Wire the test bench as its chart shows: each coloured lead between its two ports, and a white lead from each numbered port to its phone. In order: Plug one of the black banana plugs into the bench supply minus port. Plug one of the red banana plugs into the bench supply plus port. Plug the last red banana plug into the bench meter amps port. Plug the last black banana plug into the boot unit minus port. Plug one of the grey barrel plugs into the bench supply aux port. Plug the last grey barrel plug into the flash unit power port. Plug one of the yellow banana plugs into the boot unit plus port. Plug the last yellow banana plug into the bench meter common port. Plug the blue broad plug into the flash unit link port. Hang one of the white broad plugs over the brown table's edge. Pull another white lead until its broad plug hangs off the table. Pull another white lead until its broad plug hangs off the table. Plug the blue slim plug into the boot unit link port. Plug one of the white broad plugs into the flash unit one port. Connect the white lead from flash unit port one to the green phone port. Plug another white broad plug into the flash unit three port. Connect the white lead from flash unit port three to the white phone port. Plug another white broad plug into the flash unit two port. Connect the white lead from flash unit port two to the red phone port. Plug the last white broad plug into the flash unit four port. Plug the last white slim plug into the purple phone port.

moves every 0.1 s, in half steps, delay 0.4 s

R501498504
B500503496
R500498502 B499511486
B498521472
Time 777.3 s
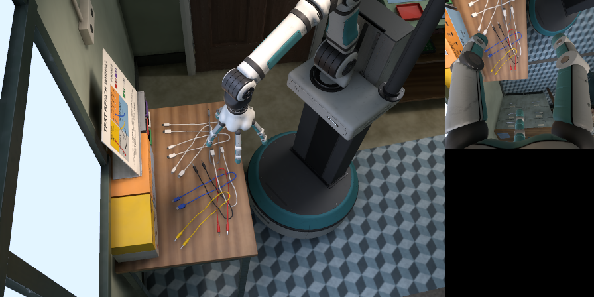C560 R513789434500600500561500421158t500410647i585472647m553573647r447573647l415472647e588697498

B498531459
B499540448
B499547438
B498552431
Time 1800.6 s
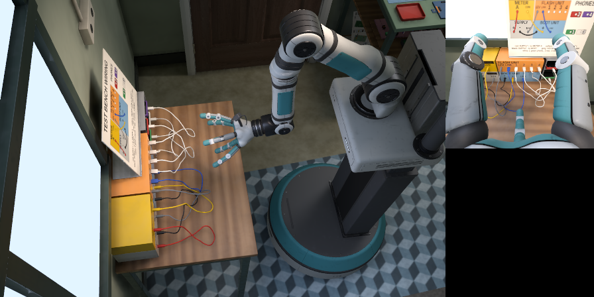C560 R493822450404525490514578561158t500410647i586472647m553573647r447573647l415472647e554704457

hold
hold
hold
hold
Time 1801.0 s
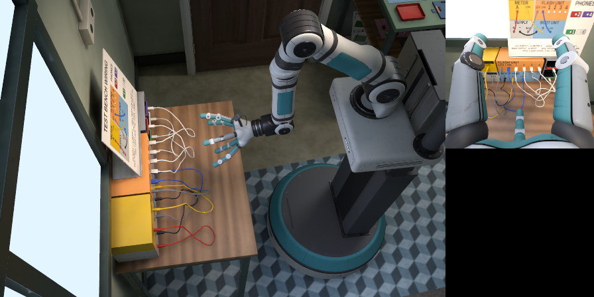C560 R493822450404525490514578561158t500410647i586472647m553573647r447573647l415472647e554704457

done
